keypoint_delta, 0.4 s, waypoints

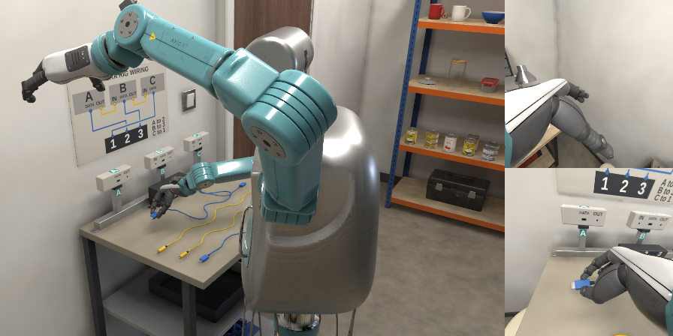R -306 779 1413, -48 82 -31, -54 0 84, 1, tips 11 36 123, 23 59 125, 7 45 62. L -327 210 832, -35 64 68, 89 1 45, 96, tips 15 12 123, 21 -106 124, 4 -106 125. Base. Camera 860, 1 39 92, 100 -2 0

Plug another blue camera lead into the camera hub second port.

R536498540476500539490500535t511529486i499471485m500500500 L501500500499501501499501500
